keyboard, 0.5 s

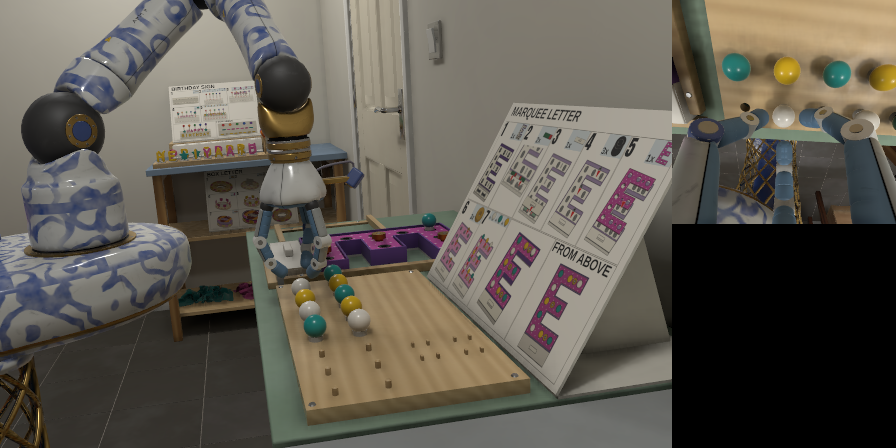R -70 252 906, 0 100 1, -29 1 -96, 36, tips 0 -26 147, 22 13 147, -22 13 147. Base. Camera 304, -2 21 98, 100 7 0

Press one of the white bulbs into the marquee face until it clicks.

> f8 x1
